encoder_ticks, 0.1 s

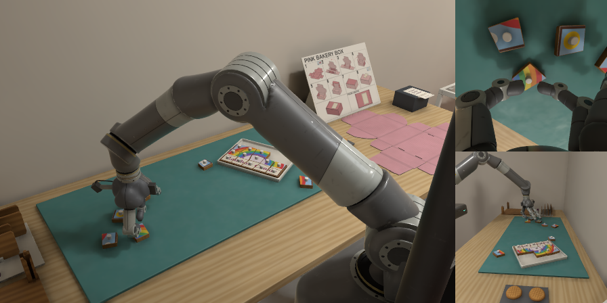R joints -34 46 -11 83 -13 57 50, 647 272 48, 8 -7 -99, 76 -64 11, 20, tips 0 -23 158, 30 125 157, 0 20 160, -30 125 157. Torso joints 769. Base. Camera -216 596 806, 70 -51 -51, -59 -81 0
1658,2570,1927,2996,1905,2697,2621,20,0,-23,158,30,125,157,0,20,160,-30,125,157,769,0,0,2048

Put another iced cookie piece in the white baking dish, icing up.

1658,2580,1929,2996,1910,2685,2625,11,0,-19,158,30,125,157,0,16,160,-30,125,157,769,0,0,2048
